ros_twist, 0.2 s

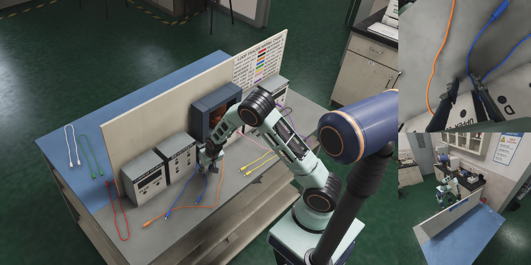R 548 27 846, 26 -8 -96, 30 95 0, 36. Base. Camera -171 751 2096, 52 -49 -70, -68 -73 0

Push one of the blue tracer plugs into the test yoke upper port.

twist: {linear: {x: 0.000, y: 0.000, z: 0.000}, angular: {x: 0.00, y: 0.00, z: 0.00}}
gripper: {position: 0.024}
cmd_vel: {linear: {x: 0.000, y: 0.000}, angular: {z: 0.00}}
